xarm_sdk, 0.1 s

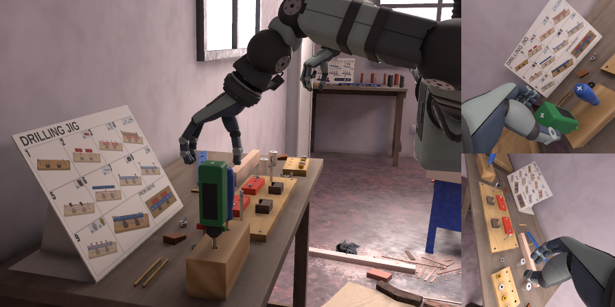R 406 -319 287, -1 0 -100, 87 50 -1, 22, tips 13 22 105, 20 57 106, 6 56 106, -8 34 55. L 495 421 234, -2 0 -100, -100 -2 1, 67, tips 13 0 104, 18 -79 106, 3 -79 105, -10 -79 102. Base. Camera 251 1181 432, 26 -94 -23, -96 -27 0
right.set_servo_cartesian([406.1, -319.3, 286.6, -179.7, -0.2, 119.8])
right.set_gripper_position(227)
right.move_thumb(12.7, 22.5, 104.6)
right.move_index(20.3, 56.8, 105.7)
right.move_middle(5.6, 56.3, 105.6)
right.move_ring(-8.3, 33.7, 55.2)
left.set_servo_cartesian([495.4, 421.4, 233.9, 179.1, 0.2, -88.7])
left.set_gripper_position(701)
left.move_thumb(12.8, 0.1, 104.5)
left.move_index(17.6, -79.4, 105.6)
left.move_middle(3.5, -78.6, 105.2)
left.move_ring(-10.4, -78.6, 102.1)
base.move(0.0, 0.0, 0.0)

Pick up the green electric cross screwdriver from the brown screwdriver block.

right.set_servo_cartesian([406.4, -318.9, 286.6, -179.7, -0.2, 119.8])
right.set_gripper_position(225)
right.move_thumb(12.8, 22.3, 104.6)
right.move_index(20.2, 56.1, 105.7)
right.move_middle(5.6, 56.4, 105.5)
right.move_ring(-8.3, 33.7, 54.8)
left.set_servo_cartesian([496.4, 421.8, 208.9, 179.4, 0.0, -88.7])
left.set_gripper_position(618)
left.move_thumb(12.8, -4.8, 104.5)
left.move_index(17.7, -75.5, 105.6)
left.move_middle(3.5, -73.6, 105.2)
left.move_ring(-10.4, -73.7, 102.1)
base.move(0.1, 0.0, 0.0)
